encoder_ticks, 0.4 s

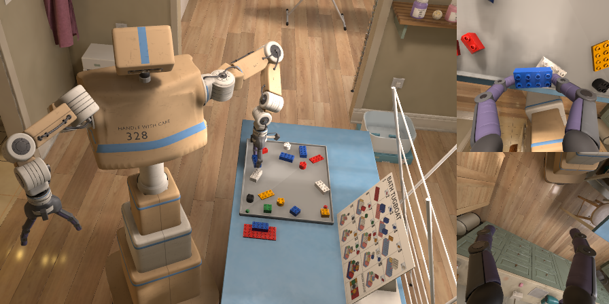R joints 132 -11 116 85 78 42 111, 406 -393 367, 0 0 -100, 0 100 0, 126, tips 0 -74 146, 0 74 147. L joints 79 121 -125 140 -53 -28 -98, 42 457 75, 0 0 -100, 96 -27 0, 58, tips 0 38 146, 0 -36 146. Torso joints 608. Base. Camera 1354 -311 1431, -68 33 -66, 40 92 5
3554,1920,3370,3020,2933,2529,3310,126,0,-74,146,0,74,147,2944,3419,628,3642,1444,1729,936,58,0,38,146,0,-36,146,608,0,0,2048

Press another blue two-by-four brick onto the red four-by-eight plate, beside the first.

3557,1920,3367,3022,2935,2530,3308,126,0,-74,146,0,74,147,2971,3146,777,3602,1286,1808,1496,43,0,23,143,0,-15,142,607,0,0,2048
